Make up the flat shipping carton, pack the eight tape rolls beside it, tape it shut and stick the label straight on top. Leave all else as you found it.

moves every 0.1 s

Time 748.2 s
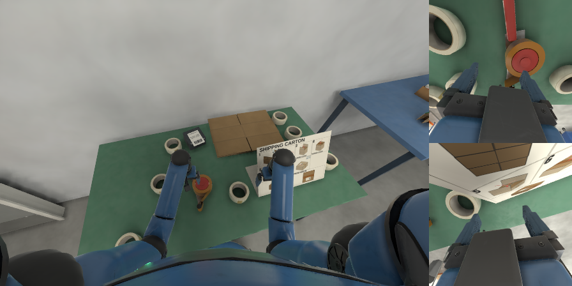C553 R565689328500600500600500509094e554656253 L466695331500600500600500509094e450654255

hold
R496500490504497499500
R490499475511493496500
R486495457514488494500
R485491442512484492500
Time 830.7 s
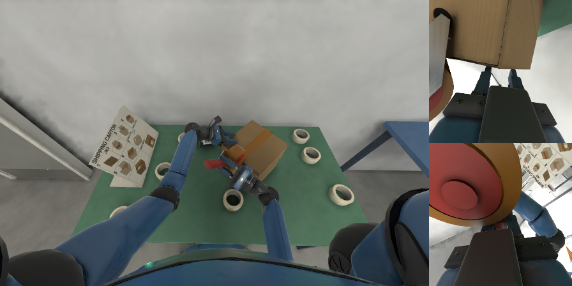C552 R504639333419482556450571451027e555652221 L526661378589543516483499599040e458638292

R519486522490500511500
R519486522489500511500
R511484514491500509500
R497480500495501505500
R491470494496500504500 L499511502
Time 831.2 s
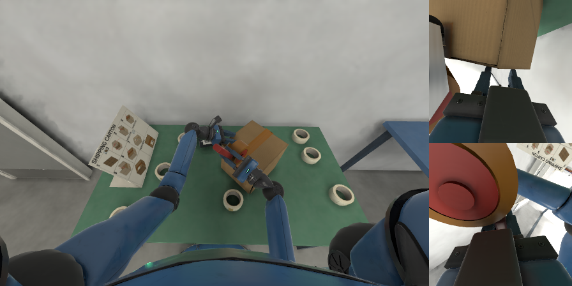C553 R507628336423478560439551440026e553653223 L526661378589543516483499599040e457638291

R496459498496500504500 L493493505
R501453504497500504500 L482482504
R502451504497500504500 L466481496
R501461501498500503500 L454489486
R499481498 L451492483
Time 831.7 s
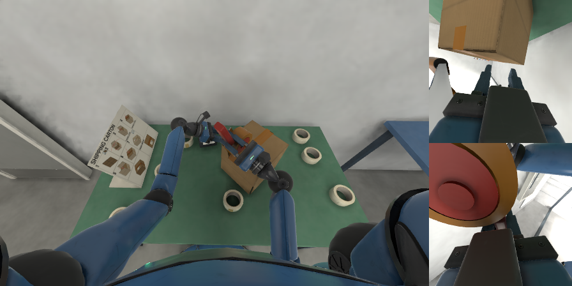C553 R507606336425477562435543437026e554654227 L509654374587547515483500598040e452640287

R499495497 L463494486
L484498493
hold
hold
L501500500
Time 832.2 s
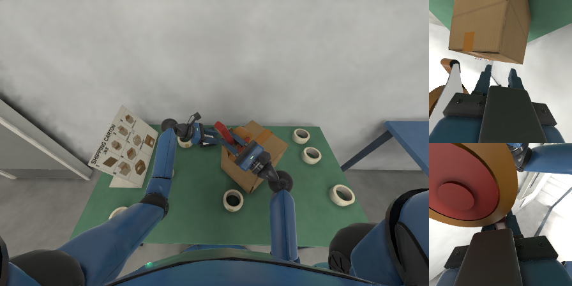C553 R507606336425477562435543437026e553654227 L502654372587547515483500599040e448642284

hold
hold
R499500498 L498499498
hold
hold
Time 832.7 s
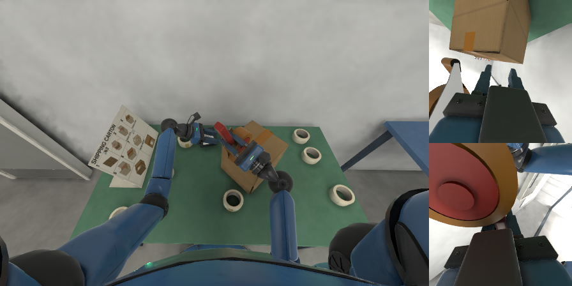C553 R507606336425477562435543437026e554654227 L502653372587547515483500599040e448642285

hold
R495515499513499486500 L493488505495499506500
R490531498525498473500 L486477509490498510500
R490537498529497469500 L487482506493497508500
R490539499530497469500 L491494500499497503500
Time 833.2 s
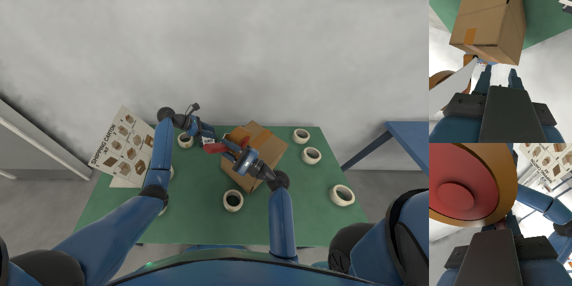C553 R503620335416486553461582459026e553654228 L497647374581557513479507598040e448638290

R491540499531497470500 L495499498501498501500
R491540498531497470500
R492540498532497470500
R492540499532496470500
R492540500532495471500
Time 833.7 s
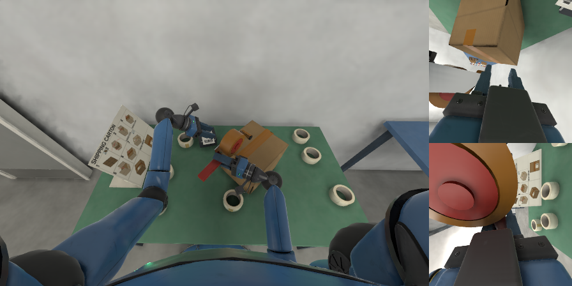C553 R499643335410506544514598516026e553655231 L497647374581557514478506597040e447639290

R493540501532495471500
R493540501532494472500
R493539501533493472500
R493539502533493472500
R493539503532492473500
